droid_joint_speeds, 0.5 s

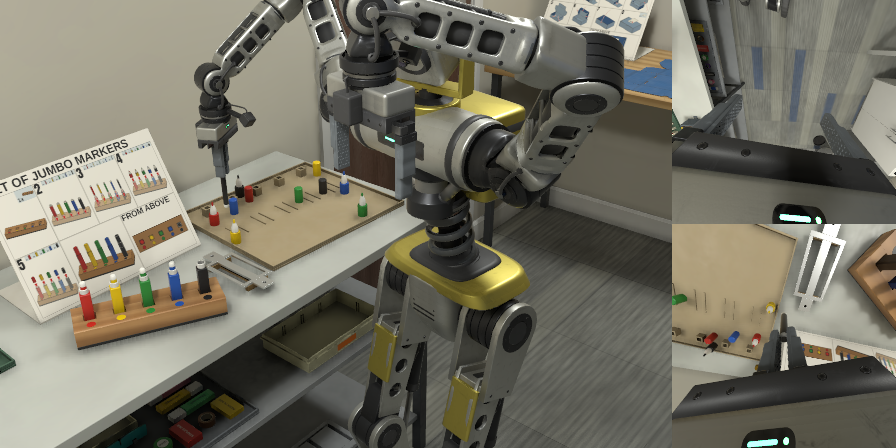R joints 25 137 -58 124 -62 52 -135, 200 -494 211, 0 0 -100, 81 59 0, 10. L joints -23 142 51 81 136 -108 33, 389 259 516, 0 0 -100, 0 100 0, 110. Torso joints 467. Base. Camera 971 969 935, -52 -71 -47, -79 61 -4

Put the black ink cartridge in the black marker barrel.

[-0.48, -0.28, 1.01, 0.08, -0.10, 0.24, 0.14, 1.00, 0.00, 0.00, 0.00, -0.01, 0.00, 0.00, 0.00, 0.00, -0.002, 0.000, 0.000, 0.000]
